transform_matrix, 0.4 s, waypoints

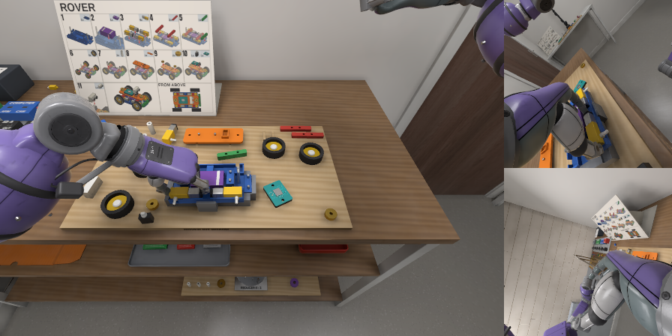R 541 -152 1194, -72 66 20, 58 73 -35, 52, tips 15 1 124, 15 92 125, 7 44 75, -10 41 66. L 444 132 867, 20 0 -98, -2 100 0, 40, tips 15 -9 125, 15 -82 125, 6 -44 63, -10 -43 56. Base. Head 0 50. Camera 179 0 1254, 64 0 -77, 0 -100 0
right matrix: 0.379 0.580 -0.721 0.541 0.141 0.734 0.664 -0.152 0.915 -0.354 0.196 1.194; gripper: 0.052; thumb: 0.015 0.001 0.124; index: 0.015 0.092 0.125; middle: 0.007 0.044 0.075; ring: -0.010 0.041 0.066
left matrix: -0.980 -0.022 0.200 0.444 -0.022 1.000 0.002 0.132 -0.200 -0.003 -0.980 0.867; gripper: 0.040; thumb: 0.015 -0.009 0.125; index: 0.015 -0.082 0.125; middle: 0.006 -0.044 0.063; ring: -0.010 -0.043 0.056
base: 0.000 0.000 0.000
head: 0.001 0.874

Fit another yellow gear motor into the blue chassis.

right matrix: 0.376 0.581 -0.722 0.540 0.142 0.734 0.664 -0.152 0.916 -0.352 0.193 1.195; gripper: 0.051; middle: 0.007 0.044 0.074; ring: -0.010 0.041 0.065
left matrix: -0.979 -0.025 0.203 0.444 -0.025 1.000 0.003 0.134 -0.203 -0.002 -0.979 0.868; gripper: 0.045; thumb: 0.015 -0.005 0.125; index: 0.015 -0.086 0.125; middle: 0.006 -0.045 0.063; ring: -0.010 -0.041 0.057
base: 0.000 0.000 -0.001
